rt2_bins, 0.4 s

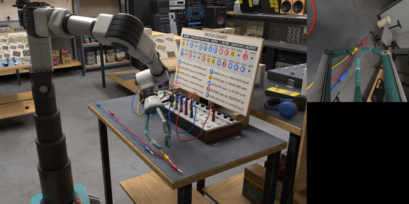R 404 -480 54, -1 -68 -73, -87 -35 34, 26, tips 0 -19 199, 17 10 199, -17 10 199. Base. Camera -19 -1448 607, 34 88 -34, 93 -37 -2

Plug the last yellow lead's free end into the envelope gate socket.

0 128 126 125 128 128 129 218 128 128 128 128 128 128 128 128 128 128 128 128
